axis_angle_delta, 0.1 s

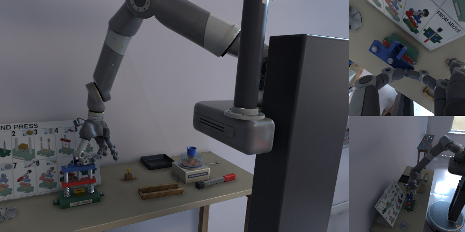R 497 408 148, 4 10 -99, 59 -81 -6, 6, tips 0 -18 158, 30 110 169, 0 11 159, -30 110 168. Base. Camera -539 572 558, 88 -44 -20, -43 -90 5

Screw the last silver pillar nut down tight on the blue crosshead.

position: 0.1 0.0 -0.1; rotation: 0.03 0.08 -1.00 22.6; gripper: 0.0; thumb: 0.0 0.7 -0.4; index: 0.0 -0.4 0.2; middle: 0.0 -0.8 -0.4; ring: 0.0 -0.5 0.2
base: 0.0 0.0 0.0
